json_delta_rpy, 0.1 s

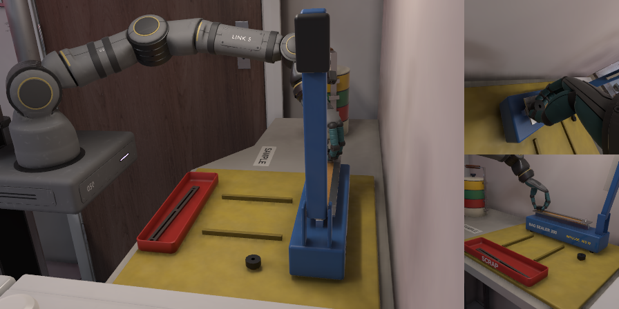R 657 77 113, 1 0 -100, 57 -82 0, 19, tips 14 24 104, 18 55 105, 3 56 105. Base. Camera 716 -824 491, -26 89 -39, 97 25 -7

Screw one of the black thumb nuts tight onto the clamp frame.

{"arm": {"position": {"x": 0.0, "y": 0.2, "z": 0.8}, "rotation": {"roll": 0.1, "pitch": 0.2, "yaw": 4.0}, "grip": 0.05, "thumb": {"thumb_x": 0.1, "thumb_y": -6.2, "thumb_z": 1.1}, "index": {"index_x": 0.7, "index_y": 2.7, "index_z": 0.6}, "middle": {"middle_x": -0.4, "middle_y": 2.8, "middle_z": 1.5}}}
